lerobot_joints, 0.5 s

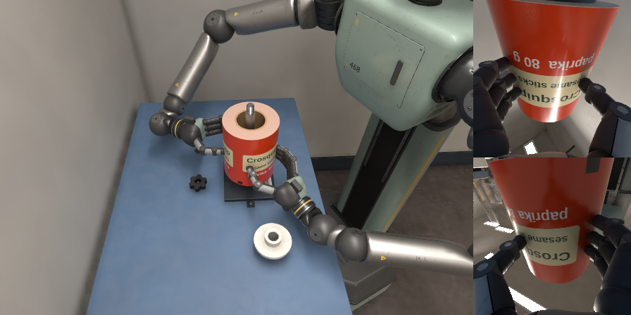R joints 71 45 -115 70 17 101 -22, 445 -172 160, -61 78 8, -79 -62 1, 83, tips 0 -45 144, 23 58 145, 0 56 145, -23 54 145. L joints 3 37 -39 111 -28 29 -65, 391 -51 154, 16 -97 20, 99 16 1, 84, tips 0 46 144, 23 -60 145, 0 -56 146, -23 -51 146. Torso joints 657. Base. Camera 720 438 818, -30 -60 -74, -89 46 -1
{"right_j1.pos": 71.0, "right_j2.pos": 44.9, "right_j3.pos": -114.6, "right_j4.pos": 69.6, "right_j5.pos": 17.4, "right_j6.pos": 101.3, "right_j7.pos": -21.9, "right_grip.pos": 66, "right_thumb_x.pos": 0.0, "right_thumb_y.pos": -45.0, "right_thumb_z.pos": 144.0, "right_index_x.pos": 23.0, "right_index_y.pos": 58.4, "right_index_z.pos": 144.8, "right_middle_x.pos": 0.0, "right_middle_y.pos": 55.7, "right_middle_z.pos": 144.9, "right_ring_x.pos": -23.0, "right_ring_y.pos": 53.6, "right_ring_z.pos": 145.3, "left_j1.pos": 2.9, "left_j2.pos": 36.5, "left_j3.pos": -39.2, "left_j4.pos": 110.9, "left_j5.pos": -27.7, "left_j6.pos": 29.2, "left_j7.pos": -65.1, "left_grip.pos": 67, "left_thumb_x.pos": 0.0, "left_thumb_y.pos": 46.1, "left_thumb_z.pos": 143.5, "left_index_x.pos": 23.0, "left_index_y.pos": -59.8, "left_index_z.pos": 144.8, "left_middle_x.pos": 0.0, "left_middle_y.pos": -55.9, "left_middle_z.pos": 145.8, "left_ring_x.pos": -23.0, "left_ring_y.pos": -51.2, "left_ring_z.pos": 145.9, "t1.pos": 657.4, "forward.pos": 0.0, "left.pos": 0.0, "turn_left.pos": 0.0}

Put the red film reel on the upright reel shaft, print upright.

{"right_j1.pos": 70.2, "right_j2.pos": 44.3, "right_j3.pos": -113.8, "right_j4.pos": 68.7, "right_j5.pos": 16.9, "right_j6.pos": 101.4, "right_j7.pos": -21.7, "right_grip.pos": 64, "right_thumb_x.pos": 0.0, "right_thumb_y.pos": -46.1, "right_thumb_z.pos": 144.0, "right_index_x.pos": 23.0, "right_index_y.pos": 58.3, "right_index_z.pos": 145.8, "right_middle_x.pos": 0.0, "right_middle_y.pos": 54.7, "right_middle_z.pos": 144.9, "right_ring_x.pos": -23.0, "right_ring_y.pos": 52.6, "right_ring_z.pos": 145.3, "left_j1.pos": 0.5, "left_j2.pos": 39.2, "left_j3.pos": -37.5, "left_j4.pos": 111.0, "left_j5.pos": -26.6, "left_j6.pos": 32.1, "left_j7.pos": -64.7, "left_grip.pos": 64, "left_thumb_x.pos": 0.0, "left_thumb_y.pos": 45.3, "left_thumb_z.pos": 143.6, "left_index_x.pos": 23.0, "left_index_y.pos": -59.7, "left_index_z.pos": 145.8, "left_middle_x.pos": 0.0, "left_middle_y.pos": -55.8, "left_middle_z.pos": 146.8, "left_ring_x.pos": -23.0, "left_ring_y.pos": -50.0, "left_ring_z.pos": 146.0, "t1.pos": 656.8, "forward.pos": -0.2, "left.pos": -0.1, "turn_left.pos": 0.0}
